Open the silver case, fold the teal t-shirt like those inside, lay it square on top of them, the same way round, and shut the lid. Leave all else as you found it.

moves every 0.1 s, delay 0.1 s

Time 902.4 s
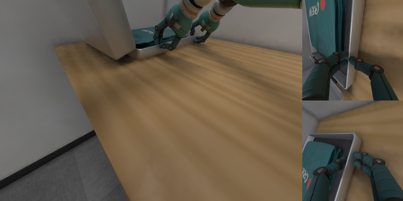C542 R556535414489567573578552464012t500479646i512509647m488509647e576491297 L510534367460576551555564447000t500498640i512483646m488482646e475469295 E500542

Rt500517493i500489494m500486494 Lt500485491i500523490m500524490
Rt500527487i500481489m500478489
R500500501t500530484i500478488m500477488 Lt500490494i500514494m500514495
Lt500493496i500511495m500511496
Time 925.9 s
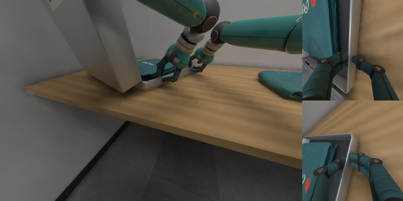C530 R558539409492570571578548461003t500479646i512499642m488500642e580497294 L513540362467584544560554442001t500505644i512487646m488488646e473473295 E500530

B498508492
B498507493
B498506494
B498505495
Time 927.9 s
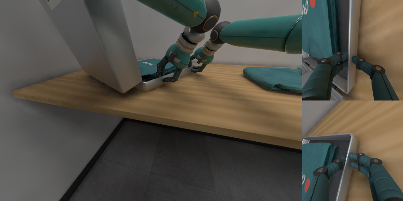C530 R558539409492570571578548461003t500479646i512498641m488500642e580497295 L513540362467584543560554442001t500506644i512487646m488488646e473473295 E500530

B498516483
B497516483
Li500529481 B497517482
B497517482
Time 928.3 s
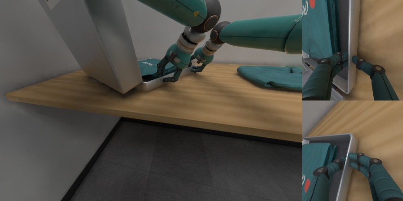C530 R558539409492570571578548461003t500478646i512498641m488499642e580497295 L513540361467584543560554442001t500506644i512487646m488488646e473473295 E500530

B498516483
B498516483
B497516484
B497515484
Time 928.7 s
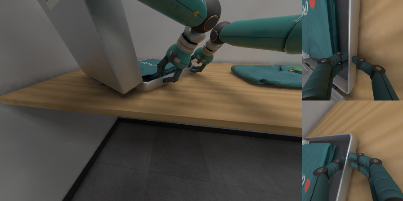C530 R558539409492570571578548461003t500478646i512497641m488499642e580497294 L513540361467584543560554441001t500506644i512487646m488489646e473472295 E500530

B498514485
B498513486
B498512487
B498512488
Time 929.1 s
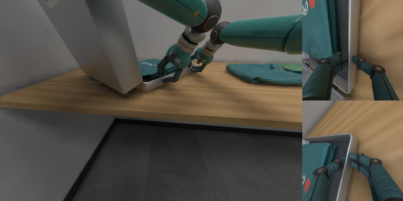C530 R558539409492570571578548461003t500478646i512497641m488499642e580497295 L513540361467584543560554441001t500506644i512487646m488489646e473473295 E500530

B498511489
B498509491
B499507493
B499506494
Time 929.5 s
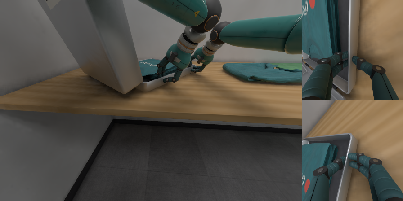C530 R558539409492570571578548461003t500478646i512497641m488499642e580498295 L514540361467584543560554441001t500506644i512487646m488489646e473473295 E500530

B499504495
B500503497
hold
B500501499
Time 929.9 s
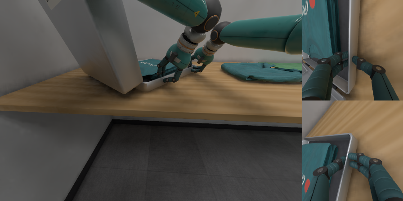C530 R558539409492570571578548461003t500478646i512497641m488499642e581498295 L514540361467584543560554441001t500506644i512487646m488489646e473473295 E500530

B500502498
B500504496
B500505494
B500507492
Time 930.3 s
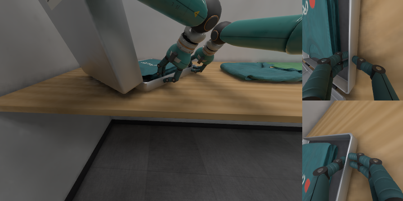C530 R558539409492570571578548461003t500478646i512497641m488499642e581498295 L514540361467584543560554441001t500506644i512487646m488489646e473473295 E500530

B500509491
B500510489
B500511487
B499512486
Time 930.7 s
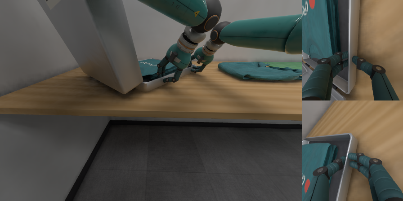C530 R558539409492570571578548461003t500478646i512497641m488499642e580497295 L513540361467584543560554441001t500506644i512487646m488489646e473473295 E500530

B499513485
B500514484
B500515483
B500516482
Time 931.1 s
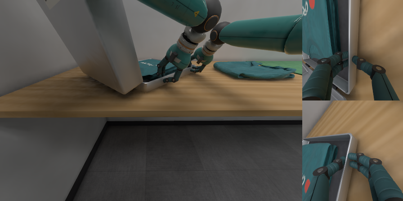C530 R557539409492570571578549462003t500478646i512497641m488499642e580498295 L514540361467584543560554441001t500506644i512487646m488489645e473473295 E500530

Lt500475484i500521490m500521490 B500517482
B500517482
B500516482
B500516481
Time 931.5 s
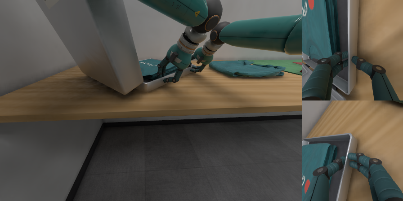C530 R557539409492570571579549462002t500478646i512497640m488499642e580498295 L514540361467584543560554441000t500505643i512486646m488488646e473473295 E500530

B500516481
B500516482
B500516483
B500515484
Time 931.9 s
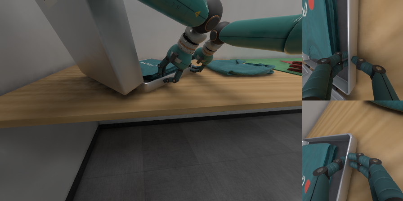C530 R557539409492570571579549462002t500478646i512496640m488499642e580498295 L514540360467584543560554441000t500505643i512486646m488488646e473473295 E500530

B500514485
B500513486
B500512487
B500510489
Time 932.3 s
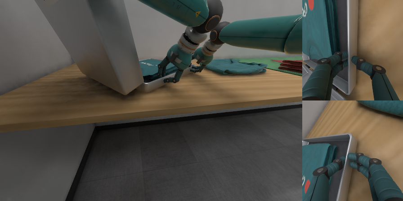C530 R557539409492570571579548462002t500478646i512496640m488498642e580498295 L514540360467584543560554441000t500505643i512486646m488489646e473473295 E500530

Ri500491495 B500509490
B500507492
B500506493
B500504495
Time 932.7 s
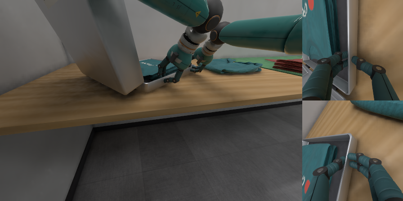C530 R557539409492570571579549462002t500478646i512496640m488498642e580498295 L514540360467584543560554441000t500505643i512486646m488489646e473473295 E500530

B500503497
hold
hold
hold
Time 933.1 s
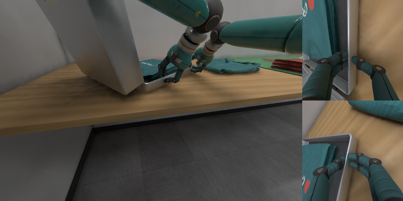C530 R558539409492570571579548461002t500478646i512496640m488499642e580498295 L514540361467584543560554441000t500505643i512487646m488489646e473473295 E500530

hold
hold
hold
hold
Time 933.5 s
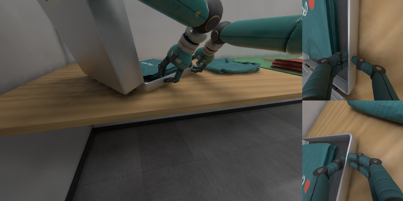C530 R558539409492570571578548461002t500478646i512497640m488499642e581498294 L514540361467584543560554441000t500505643i512487646m488488646e473473295 E500530

hold
hold
hold
R504501498 L495499506
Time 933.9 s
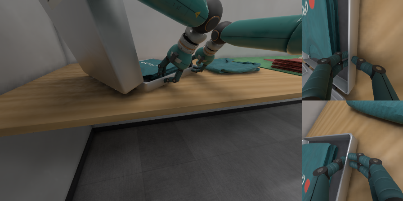C530 R559539408493570571578548461002t500478646i512497640m488499642e581498294 L514540361467584544560554441000t500505643i512487646m488488646e473473295 E500530

R504501497501501501500 L494499506501501501500
R503501496501502501500 L492499506501502501500
R503501495501502501500 L491499505502502501500
R503501494501502501500 L490499505502502501500
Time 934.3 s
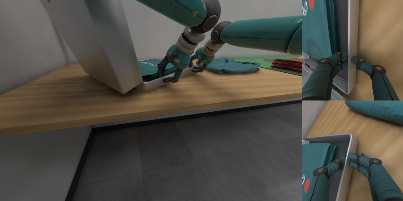C530 R559539408494570571578548459002t500478646i512497640m488499642e582499294 L513540361469584545558554439000t500505643i512487646m488488646e470472296 E500530

R502500493501503501500 L489499506501502501500
R502500493501503501500 L488499506501502501500
R502500492501503502500 L487500506502502501500
R502501491501503502500 L486500507502502501500
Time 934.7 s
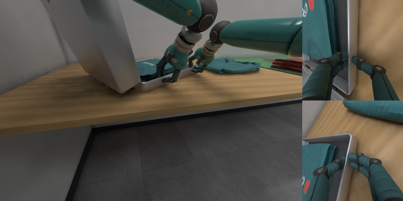C530 R558539406498570571575548455002t500478646i512496640m488499642e582500293 L512540360471584546556554436001t500506643i512487646m488489646e466471298 E500530

R501500491501503501500 L484500507502502501500
R501500490501503501500e505513492 L483500508502502502500
R501500490501503501500e504515491 L482500508501502502500
R501500489501504501500e505514491 L481500509502503502500
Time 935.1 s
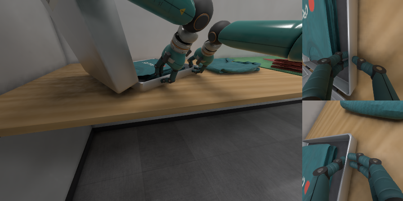C530 R558539403501570572573548452002t500478646i512496640m488499642e582503291 L510540360474585547553553433001t500506643i512487646m488490646e462469299 E500530

R500500489501504501500e505513491 L480500509502503502500
R500500489501504501500e504513491 L479500510502502502500
R500500488501504501500e504514491 L479500511502502502500
R500500488501504501500e503514490 L478500511503502502500
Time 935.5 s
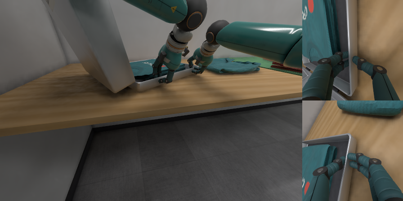C530 R557539401505570572571548448002t500478646i512496640m488499642e581507290 L508540359477585548549553431001t500507643i512488646m488491645e456468300 E500530

R500500488501504501500e502514490 L478501512503502502500
R500500488501504501500e502514490 L477501513503503502500
R500500488501504501500e502514490 L477501513503503502500
R500500487501504501500e501514490 L476501514503502503500
